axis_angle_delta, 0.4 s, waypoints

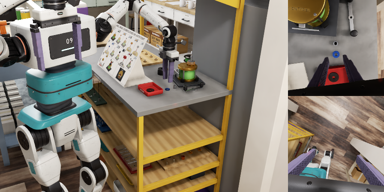R 385 -214 390, 0 0 -100, 0 -100 0, 128. L 244 539 67, 0 0 -100, 94 -35 0, 44. Base. Camera 1231 -768 727, -60 68 -43, 75 67 1

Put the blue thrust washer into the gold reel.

right position: 0.0 0.0 0.0
left position: 0.0 0.1 -5.4; rotation: -0.35 0.15 -0.93 0.6
base: 0.0 0.0 0.0
